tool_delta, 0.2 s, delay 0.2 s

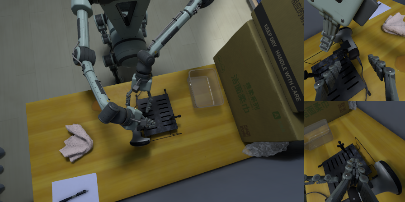R 69 728 86, 67 74 -6, -41 30 -86, 0. L 6 740 164, -10 75 -65, -99 0 16, 80. Camera 886, 9 96 26, 100 -10 0

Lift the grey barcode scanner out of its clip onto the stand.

R498502503500500500501 L501499536500500500497
